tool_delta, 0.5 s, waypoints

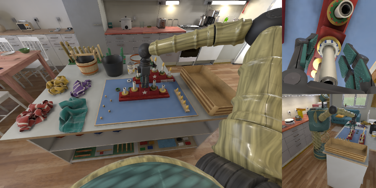R 25 450 604, -1 100 0, 12 0 -99, 58. Base. Head -20 43. Camera 592, 0 68 73, 100 0 0

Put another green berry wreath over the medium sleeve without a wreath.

R487488393500500481500 B500500500
